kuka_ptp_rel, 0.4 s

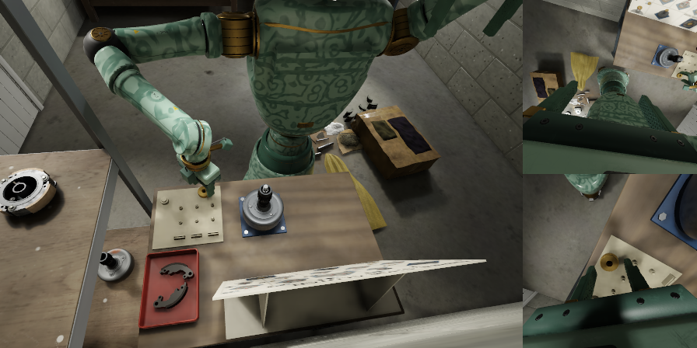R joints 121 76 -125 123 -121 90 -112, 390 -362 895, -1 -1 -100, 75 66 -1, 50. L joints 161 28 -103 86 -92 140 -173, 374 139 1322, 3 -1 -100, 0 -100 1, 110. Torso joints 281. Base. Camera 781 -286 1527, -55 12 -83, 14 99 6

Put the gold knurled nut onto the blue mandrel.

R: PTP_REL {A1 -0.77, A2 -0.14, A3 -0.15, A4 -0.52, A5 -0.09, A6 -0.96, A7 0.12}
